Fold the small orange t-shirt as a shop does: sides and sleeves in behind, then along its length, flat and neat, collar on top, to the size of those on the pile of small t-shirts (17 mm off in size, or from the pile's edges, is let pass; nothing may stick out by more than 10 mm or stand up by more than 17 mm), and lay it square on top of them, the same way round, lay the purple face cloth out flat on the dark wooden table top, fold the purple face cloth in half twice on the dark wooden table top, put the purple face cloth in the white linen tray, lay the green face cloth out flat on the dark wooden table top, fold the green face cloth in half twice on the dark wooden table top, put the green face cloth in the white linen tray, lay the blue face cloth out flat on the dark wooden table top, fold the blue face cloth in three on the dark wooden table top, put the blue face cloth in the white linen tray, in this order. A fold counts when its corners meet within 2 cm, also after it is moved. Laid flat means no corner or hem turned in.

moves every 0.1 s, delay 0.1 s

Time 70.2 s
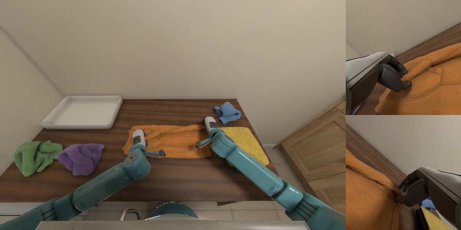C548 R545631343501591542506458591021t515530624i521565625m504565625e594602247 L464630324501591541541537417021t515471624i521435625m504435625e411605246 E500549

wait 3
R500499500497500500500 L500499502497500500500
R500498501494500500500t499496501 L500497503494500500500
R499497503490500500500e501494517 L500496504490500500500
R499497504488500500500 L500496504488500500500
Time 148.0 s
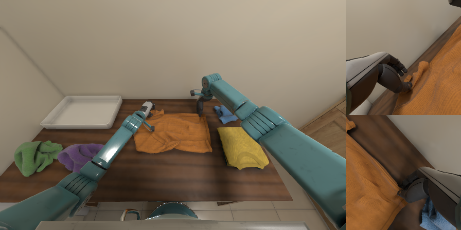C548 R541627362500587450501550587000t517544622i522557625m504553624e566567298 L469629373512584553481555418030t515476624i521431626m504431625e424603263 E500549

L498480488497502500500t500500501
L497477485494504501500t500499500
L497476484491506503500
L497478483489507503500
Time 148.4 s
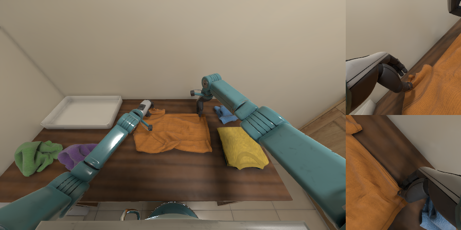C548 R541628362500587450501550587000t517544622i522557625m504553624e566567298 L468623369513586550479551417030t515476625i521431626m504431625e418601263 E500549

L497483483488508503500
L497488482488509504500t500497500i500503500m500503500
L497493481489511505500t500496499i500503499m500501499
L497496481491512505500t501484496i500511497m500505498
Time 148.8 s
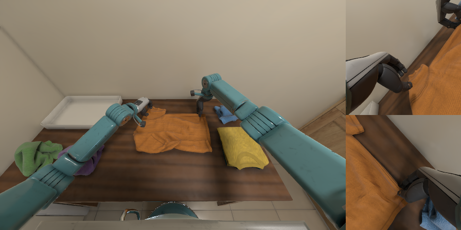C548 R541628362500587450501550587000t517544622i522557625m504553624e566567298 L466616361512593534467536413028t515475624i521431626m504432625e408594268 E500549

L496497481493512505500t500499500i500501500m500501500
L496498480493513504500t501490497i500507498m500504499
L495498480492513504500t499506502i500497501m500500501
L495499480492513505500t500497500i500502500m500501500
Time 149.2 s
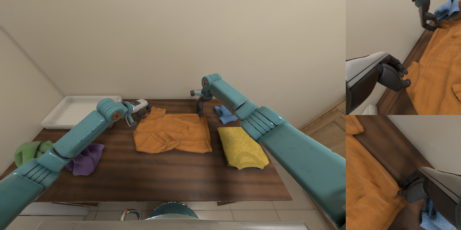C548 R541628362500587450501550587000t517544622i522557625m504553624e566567298 L465614352510597521450523417015t516466623i521438624m504435624e400588269 E500549

L495499479493512505500t501487496i499508498m500504499
L495499479493512505500t500504501i500498501m500500501
L495499478493513505500
L495499479493513504500
